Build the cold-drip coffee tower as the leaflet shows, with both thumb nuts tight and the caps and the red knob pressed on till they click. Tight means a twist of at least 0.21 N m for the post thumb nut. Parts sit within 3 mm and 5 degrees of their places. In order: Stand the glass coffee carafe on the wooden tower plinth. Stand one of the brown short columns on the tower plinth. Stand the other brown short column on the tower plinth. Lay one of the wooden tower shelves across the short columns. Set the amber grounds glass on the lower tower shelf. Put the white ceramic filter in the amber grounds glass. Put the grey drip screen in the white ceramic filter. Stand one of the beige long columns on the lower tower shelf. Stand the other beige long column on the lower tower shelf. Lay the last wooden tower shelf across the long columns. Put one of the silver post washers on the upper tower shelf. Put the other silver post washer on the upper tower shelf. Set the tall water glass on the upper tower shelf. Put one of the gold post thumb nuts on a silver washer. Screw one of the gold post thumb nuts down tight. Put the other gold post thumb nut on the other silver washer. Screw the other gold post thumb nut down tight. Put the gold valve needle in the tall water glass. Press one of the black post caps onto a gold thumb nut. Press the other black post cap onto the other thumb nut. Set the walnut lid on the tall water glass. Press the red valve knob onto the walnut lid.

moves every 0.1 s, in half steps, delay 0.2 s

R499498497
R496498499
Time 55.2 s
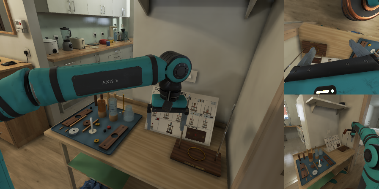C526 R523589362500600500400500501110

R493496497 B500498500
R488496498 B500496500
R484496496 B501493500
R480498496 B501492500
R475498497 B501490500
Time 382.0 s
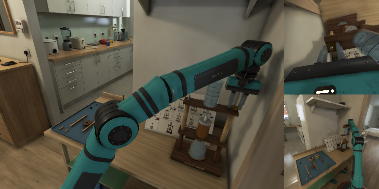C526 R600580390500600500410500543027

R497496497500500500511
hold
hold
R498498499
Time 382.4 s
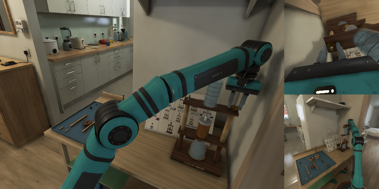C526 R600580390500600500410500543038

R498498499500484500500
R498498499500444500500
R497498497500404500500
R497498497500378500500
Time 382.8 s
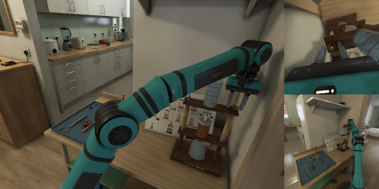C526 R600580390500600500406500534038

R497496497500388500500
R498496499500428500500
hold
hold
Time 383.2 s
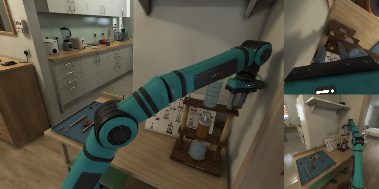C526 R600580390500600500405500469038

hold
R497496497500500500481
hold
hold
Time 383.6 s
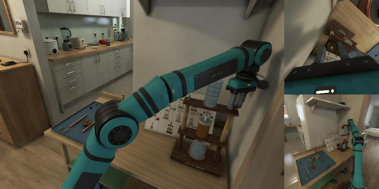C526 R600580390500600500406500467030

hold
R499496497500504500500
R499496497500536500500
R499496497500578500500
R497496497500612500500
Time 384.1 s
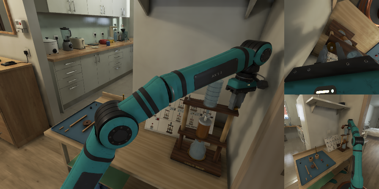C526 R600580390500600500404500471027

R497496497500622500500
R497496497500592500500
R497496497500550500500
hold
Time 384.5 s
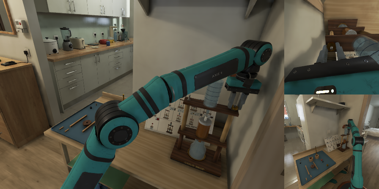C526 R600580390500600500407500537027

hold
hold
R497496497500500500511
hold
hold
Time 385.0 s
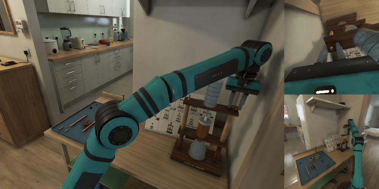C526 R600580390500600500410500543027

hold
R498498499500484500500
R498498499501444498500
R496498499501404498500
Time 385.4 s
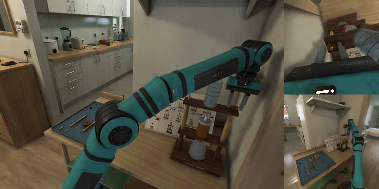C526 R600580390500600500409500542038

R497496497500378500500
R497496497500388500500
R499498497499428502500
hold
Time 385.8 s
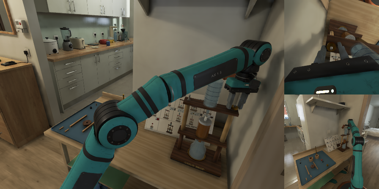C526 R600580390500600500402500480038

hold
R498496499502500501500
hold
R497496497500500500481
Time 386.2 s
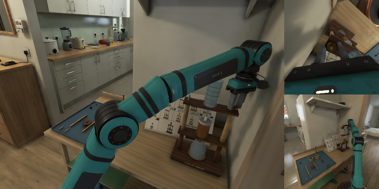C526 R600581390500600500406500467038

hold
hold
hold
hold
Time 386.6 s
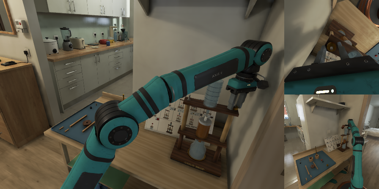C526 R600580390500600499406500467038

hold
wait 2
R498498499501516498500
R498498499501556498500
R498498499501596498500
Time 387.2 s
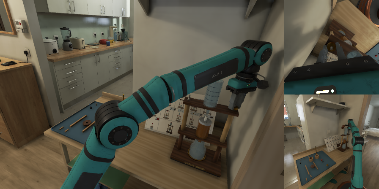C526 R600580390500600500406500467027

R498498499501622498500
R498498499501612498500
R498498499501572498500
hold
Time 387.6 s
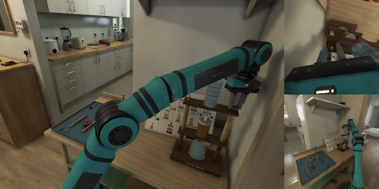C526 R600580390500600500403500523027

hold
hold
R496496499501500498511
hold
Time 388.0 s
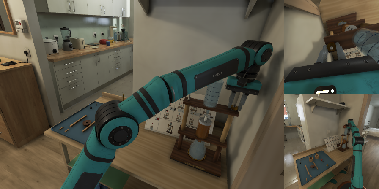C526 R600580390500600500410500544027

hold
hold
R500498496500496500500
R500498496500464500500
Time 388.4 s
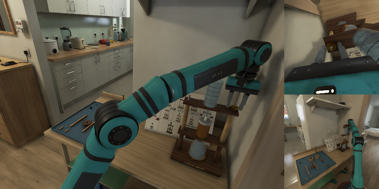C526 R600580390500600500410500544038

R499498497500422500500
R496496499500388500500
R496496499500376500500
R497496497500406500500
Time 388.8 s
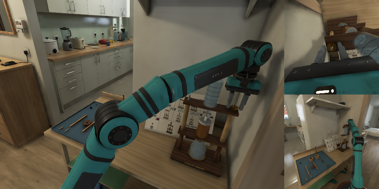C526 R600581390500600500402500517038

hold
hold
R498498499500498500500
R498498499500500500481
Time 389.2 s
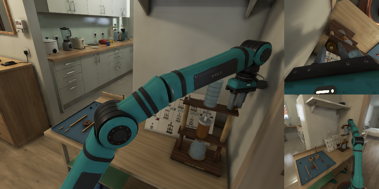C526 R600580390500600500406500467038

hold
hold
hold
R499496497500504500500
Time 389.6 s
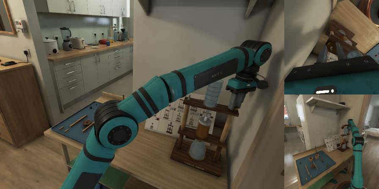C526 R600581390500600500406500467027

R499496497500536500500
R499496497500578500500
R499496497500612500500
R497496497500622500500
R497496497500592500500
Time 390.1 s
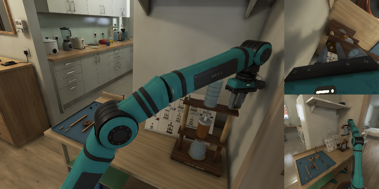C526 R600581390500600500400500494027

R497496497500550500500
hold
hold
hold
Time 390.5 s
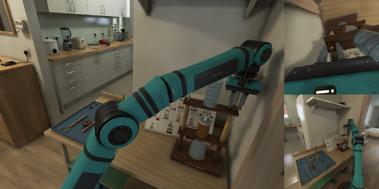C526 R600581390500600500410500543027

R497496497500500500511
hold
hold
hold
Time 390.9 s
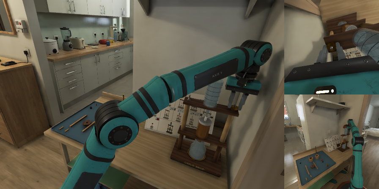C526 R600580390500600500410500543038

R498498499500484500500
R498498499500444500500
R498496499500404500500
R497496497502378501500
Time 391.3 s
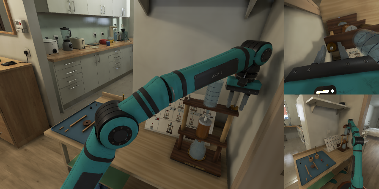C526 R600580390500600499406500534038

R497496497502388501500
R497498497502428501500
hold
R498498499500494500500
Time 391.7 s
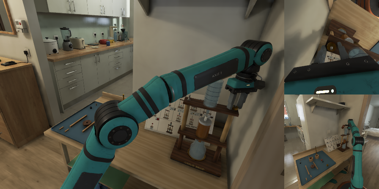C526 R600580390500600500405500469038

hold
R497496497500500500481
R497496497
hold
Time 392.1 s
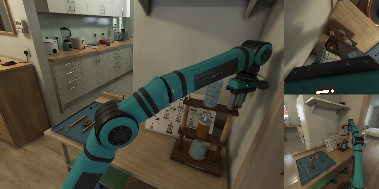C526 R600581390500600500406500467037

hold
R499496497500504500500
R499496497500536500500
R499496497500578500500
R499496497500612500500
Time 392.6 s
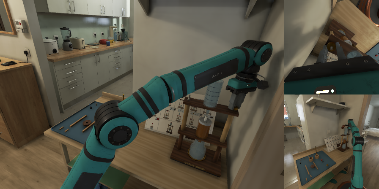C526 R600581390500600500404500471027

R499496497500622500500
R497496497500592500490
R497496497500550500500
hold
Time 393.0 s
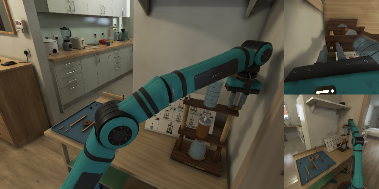C526 R600581390500600500407500537027

hold
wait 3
R497496497500500500511
hold
hold
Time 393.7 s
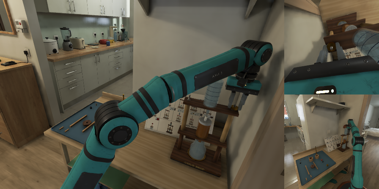C526 R600581390500600500410500543027

R498498499
R498498499500484500500
R498498499500444500500
R498496499500404500500
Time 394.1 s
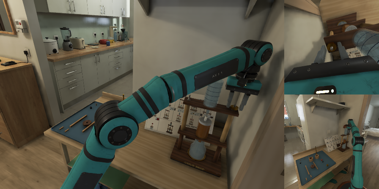C526 R600580390500600500410500543038

R498496499500380500500
R497496497500388500500
R497498497500428500500
hold
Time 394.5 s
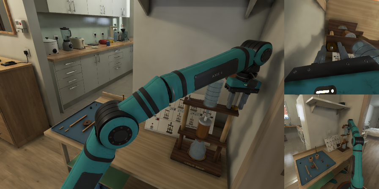C526 R600580390500600500401500489038

hold
hold
R499496497500500500481
hold
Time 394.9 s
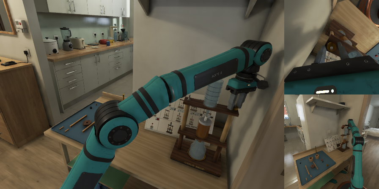C526 R600581390500600500406500467038

hold
hold
R499496497500504500500
R499496497500536500500
R499496497500578500500
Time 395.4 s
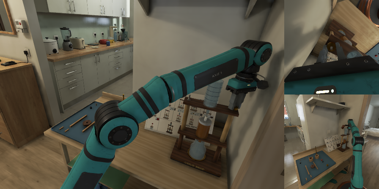C526 R600581390500600500406500467027

R499496497500612500500
R499496497500624500500
R496496499501594498500
R496496499501552498500
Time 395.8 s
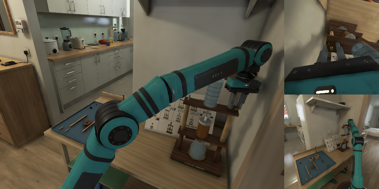C526 R600581390500600500402500522027

hold
hold
hold
R497496497500500500511
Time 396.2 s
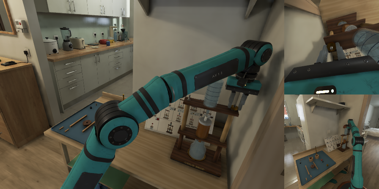C526 R600581390500600500410500543027

hold
hold
hold
R498498499501484498500
R498496499501444498500
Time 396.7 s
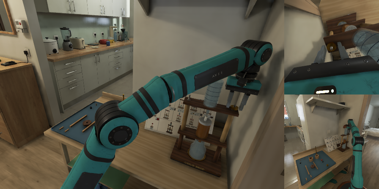C526 R600580390500600500410500543038

R498496499500404500500
R499496497500378500500
R499498497500388500500
R497498497500428500500
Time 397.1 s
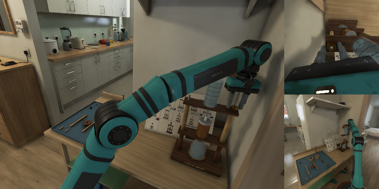C526 R600580390500600500400500498038

hold
hold
hold
R499496497500500500481
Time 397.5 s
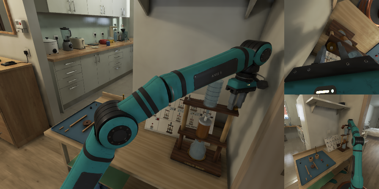C526 R600580390500600500406500467038

hold
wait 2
R499496497500504500500
R499496497500536500500
R499496497500578500500
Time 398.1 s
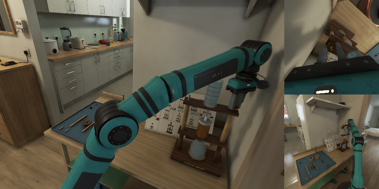C526 R600580390500600500406500467027

R499496497500612500500
R499496497500622500500
R496496499500594500500
hold
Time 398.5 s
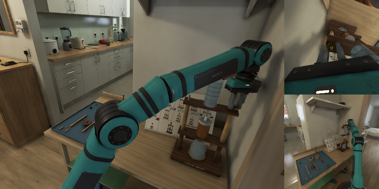C526 R600580390500600500401500513027

R496496499500516500500
hold
hold
hold
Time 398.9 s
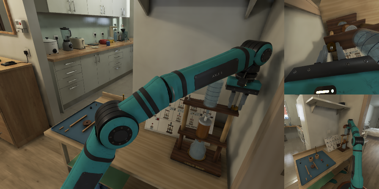C526 R600581390500600500410500543027

hold
R497496497500500500511
hold
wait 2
R499498497500484500500
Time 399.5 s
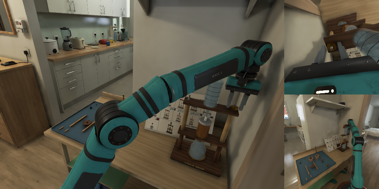C526 R600580390500600500410500543038

R498498499500444500500
R498498499500404500500
R498498499502378501500
R497496497502388501500
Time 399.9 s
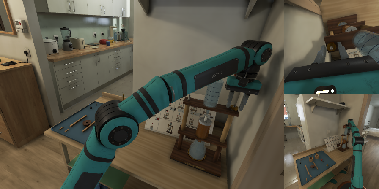C526 R600580390500600499403500526038

R497496497502428501500
hold
R499498497500494500500
R499498497
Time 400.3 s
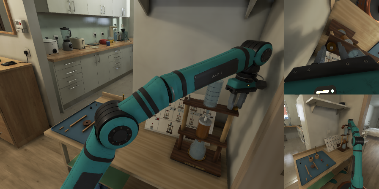C526 R600580390500600500405500468038

R499496497500502500481
hold
hold
hold
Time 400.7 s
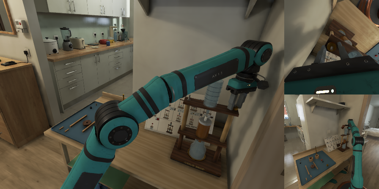C526 R600580390500600500406500467027

R498496499500502500500
R498496499500534500500
R498496499500578500500
R498496499500612500500
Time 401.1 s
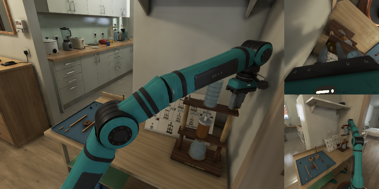C526 R600580390500600500404500471027

R498496499500624500500
R499496497500594500500
hold
R496496499500516500500
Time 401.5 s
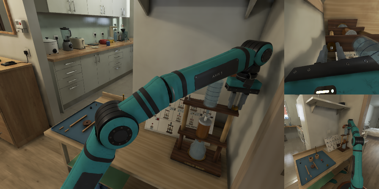C526 R600581390500600500407500537027

hold
hold
R496496499500500500511
hold
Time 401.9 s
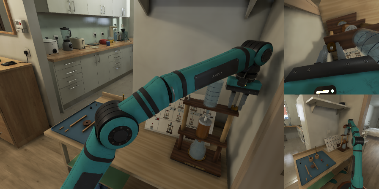C526 R600581390500600500410500543027

hold
hold
R499498497500498500500
R499498497500466500500
R499498497501422498500
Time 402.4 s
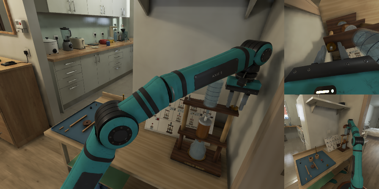C526 R600580390500600500410500543038

R497496497501388498500
R497496497500378500500
R497496497500408500500
R498498499500450500500
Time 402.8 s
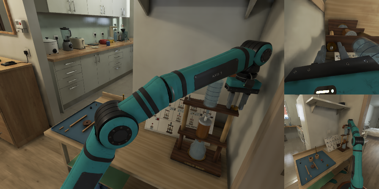C526 R600580390500600500400500498038

R498496499500484500500
hold
R499498497
R497498497500500500481
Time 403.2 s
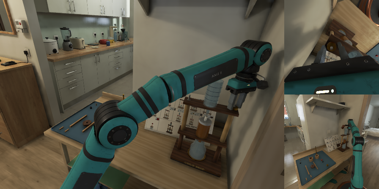C526 R600580390500600500406500467038

hold
hold
hold
R499496497500504500500
